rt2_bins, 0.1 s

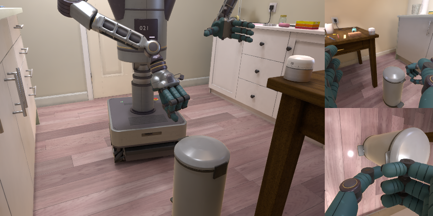R 682 37 526, 39 24 -89, 87 21 44, 0, tips 0 0 232, 37 18 173, 0 18 173, -37 18 173. L 481 395 899, 94 -32 -7, -32 -95 -3, 202, tips 0 120 232, 37 -117 234, 0 -117 234, -37 -117 234. Camera 1681 -298 1014, -89 24 -39, 26 97 2

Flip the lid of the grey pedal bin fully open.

0 130 130 121 123 128 129 255 128 128 128 128 128 128 128 128 128 128 128 128 128 128 128 128 128 128 0 128 128 128 128 128 128 128 128 128 128 128 128
